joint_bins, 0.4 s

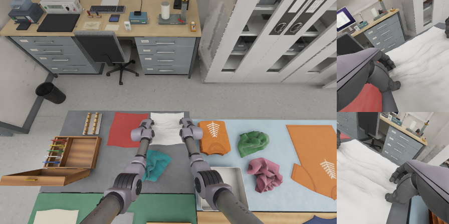R joints 17 -11 43 4 -23 -2, 530 -114 816, 1 21 -98, 100 5 2, 36, tips 15 20 124, 23 70 125, 5 74 125, -11 40 66, -27 38 60. L joints 17 -11 43 4 -23 -3, 530 112 816, 1 -21 -98, -100 6 -2, 38, tips 15 -21 124, 23 -70 125, 5 -78 125, -11 -40 66, -27 -38 59. Torso joints 682. Base. Camera 220 -2 1772, 41 -1 -91, -3 -100 0

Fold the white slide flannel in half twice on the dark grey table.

128 128 128 128 128 128 58 128 133 128 127 122 128 128 125 128 128 128 128 128 128 128 128 128 128 128 128 128 70 128 124 128 128 132 128 128 130 128 128 128 128 128 128 128 128 128 128 128
